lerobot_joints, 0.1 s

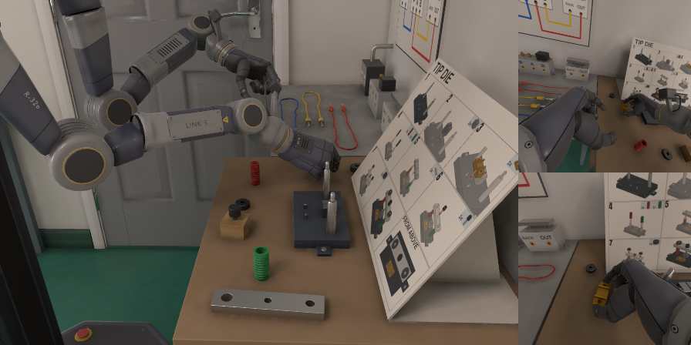R joints -44 33 9 53 -25 -36 77, 579 170 30, 19 58 -79, 96 -29 2, 30, tips 15 15 124, 15 76 125, 7 44 63, -10 41 57, -22 41 51. L joints 19 10 28 103 51 -92 -4, 449 289 154, 19 -72 -67, -97 -26 0, 31, tips 15 -15 124, 15 -78 125, 6 -44 74, -10 -40 66, -21 -39 60. Torso joints 593. Base. Camera 511 -722 468, -7 89 -45, 100 6 -3
{"right_j1.pos": -44.0, "right_j2.pos": 32.7, "right_j3.pos": 9.4, "right_j4.pos": 52.7, "right_j5.pos": -25.2, "right_j6.pos": -35.9, "right_j7.pos": 77.3, "right_grip.pos": 32, "right_thumb_x.pos": 14.8, "right_thumb_y.pos": 14.7, "right_thumb_z.pos": 124.1, "right_index_x.pos": 15.2, "right_index_y.pos": 76.1, "right_index_z.pos": 125.5, "right_middle_x.pos": 6.6, "right_middle_y.pos": 44.0, "right_middle_z.pos": 63.5, "right_ring_x.pos": -9.7, "right_ring_y.pos": 41.2, "right_ring_z.pos": 56.8, "right_little_x.pos": -21.6, "right_little_y.pos": 41.2, "right_little_z.pos": 51.3, "left_j1.pos": 19.4, "left_j2.pos": 9.8, "left_j3.pos": 27.5, "left_j4.pos": 102.8, "left_j5.pos": 51.2, "left_j6.pos": -91.7, "left_j7.pos": -4.4, "left_grip.pos": 32, "left_thumb_x.pos": 15.2, "left_thumb_y.pos": -15.2, "left_thumb_z.pos": 124.3, "left_index_x.pos": 15.3, "left_index_y.pos": -78.4, "left_index_z.pos": 125.4, "left_middle_x.pos": 6.3, "left_middle_y.pos": -43.9, "left_middle_z.pos": 74.2, "left_ring_x.pos": -10.2, "left_ring_y.pos": -39.8, "left_ring_z.pos": 66.0, "left_little_x.pos": -21.5, "left_little_y.pos": -39.1, "left_little_z.pos": 60.0, "t1.pos": 592.6, "forward.pos": 0.0, "left.pos": 0.0, "turn_left.pos": 0.0}

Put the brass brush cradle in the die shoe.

{"right_j1.pos": -47.5, "right_j2.pos": 33.0, "right_j3.pos": 10.7, "right_j4.pos": 59.8, "right_j5.pos": -31.6, "right_j6.pos": -46.1, "right_j7.pos": 85.1, "right_grip.pos": 16, "right_thumb_x.pos": 16.2, "right_thumb_y.pos": 33.3, "right_thumb_z.pos": 121.1, "right_index_x.pos": 17.0, "right_index_y.pos": 58.3, "right_index_z.pos": 122.3, "right_middle_x.pos": 6.6, "right_middle_y.pos": 44.7, "right_middle_z.pos": 63.1, "right_ring_x.pos": -10.4, "right_ring_y.pos": 41.9, "right_ring_z.pos": 56.4, "right_little_x.pos": -21.3, "right_little_y.pos": 41.3, "right_little_z.pos": 51.0, "left_j1.pos": 19.4, "left_j2.pos": 9.7, "left_j3.pos": 27.5, "left_j4.pos": 102.8, "left_j5.pos": 51.2, "left_j6.pos": -91.7, "left_j7.pos": -4.4, "left_grip.pos": 33, "left_thumb_x.pos": 15.2, "left_thumb_y.pos": -15.0, "left_thumb_z.pos": 124.3, "left_index_x.pos": 15.3, "left_index_y.pos": -78.6, "left_index_z.pos": 125.4, "left_middle_x.pos": 6.3, "left_middle_y.pos": -44.0, "left_middle_z.pos": 74.2, "left_ring_x.pos": -9.6, "left_ring_y.pos": -40.0, "left_ring_z.pos": 65.5, "left_little_x.pos": -21.1, "left_little_y.pos": -39.8, "left_little_z.pos": 59.7, "t1.pos": 592.7, "forward.pos": -0.1, "left.pos": 0.1, "turn_left.pos": 0.0}
